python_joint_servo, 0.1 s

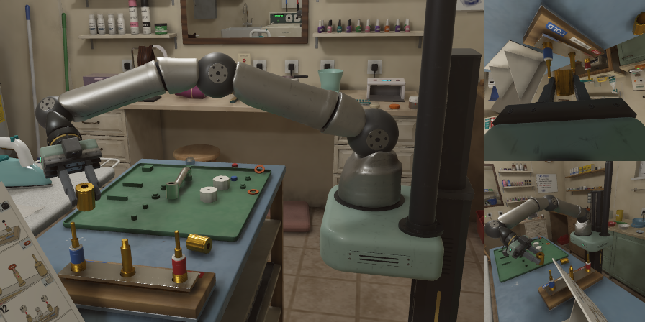R joints -13 62 16 45 35 97 65, 580 357 166, -58 57 -58, -70 -72 0, 35. Torso joints 525. Base. Camera 48 1176 538, 24 -92 -32, -97 -24 -3
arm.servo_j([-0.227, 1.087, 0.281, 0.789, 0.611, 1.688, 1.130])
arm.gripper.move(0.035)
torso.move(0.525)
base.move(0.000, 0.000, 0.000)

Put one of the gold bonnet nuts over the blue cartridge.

arm.servo_j([-0.224, 1.098, 0.329, 0.807, 0.711, 1.633, 1.191])
arm.gripper.move(0.026)
